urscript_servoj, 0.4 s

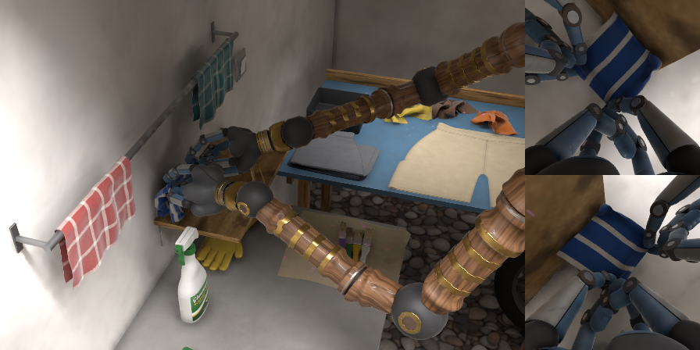R joints 43 48 -91 92 -8 -32 67, 904 -51 1230, 89 35 -30, 32 0 95, 0, tips 0 -3 173, -25 0 111, 4 17 179, 18 0 144. L joints 21 22 -39 91 17 -35 4, 911 54 1239, 88 -36 -30, -32 0 -95, 0, tips 0 2 173, -27 0 110, -5 -15 183, 12 0 139. Torso joints 665. Base. Camera 279 1205 2206, 27 -76 -59, -95 -32 -1
servoj([0.7549, 0.8451, -1.5932, 1.5977, -0.1329, -0.5545, 1.1698]) # right
rq_move(255) # right
set_thumb([0.000, -0.003, 0.173]) # right
set_index([-0.025, 0.000, 0.111]) # right
set_middle([0.004, 0.017, 0.179]) # right
set_ring([0.018, 0.000, 0.144]) # right
servoj([0.3688, 0.3804, -0.6819, 1.5905, 0.3028, -0.6140, 0.0695]) # left
rq_move(255) # left
set_thumb([0.000, 0.002, 0.173]) # left
set_index([-0.027, 0.000, 0.110]) # left
set_middle([-0.005, -0.015, 0.183]) # left
set_ring([0.012, 0.000, 0.139]) # left
set_torso([0.665])
set_base([0.000, 0.000, 0.0000])

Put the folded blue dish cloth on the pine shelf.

servoj([0.7938, 0.8592, -1.6452, 1.6555, -0.0660, -0.6081, 1.1577]) # right
set_thumb([0.000, -0.001, 0.172]) # right
set_index([-0.026, 0.000, 0.114]) # right
set_middle([0.003, 0.015, 0.177]) # right
set_ring([0.026, 0.000, 0.134]) # right
servoj([0.3857, 0.3288, -0.6825, 1.6596, 0.2930, -0.6976, 0.0737]) # left
set_index([-0.026, 0.000, 0.114]) # left
set_middle([-0.005, -0.012, 0.181]) # left
set_ring([0.018, 0.000, 0.129]) # left
set_base([0.000, 0.000, 0.0004])
